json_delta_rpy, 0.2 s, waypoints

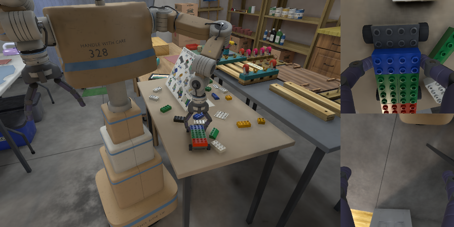R 319 -261 306, 0 0 -100, 0 100 0, 126, tips 0 -74 146, 0 74 147. L 360 259 48, 1 -1 -100, 50 87 0, 56, tips 0 36 145, 0 -37 146. Base. Camera 933 -205 604, -73 41 -54, 50 86 -3

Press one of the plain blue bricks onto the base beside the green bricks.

{"right": {"position": {"x": 0.2, "y": 0.1, "z": 0.0}}, "left": {"position": {"x": -0.6, "y": 0.5, "z": -1.3}, "rotation": {"roll": -0.1, "pitch": 0.2, "yaw": -0.1}, "grip": 0.33, "thumb": {"thumb_x": 0.0, "thumb_y": -8.0, "thumb_z": -1.5}, "index": {"index_x": 0.0, "index_y": 13.0, "index_z": -2.5}}, "base": {"forward": -0.2, "left": 0.0, "turn_left": 0.0}}
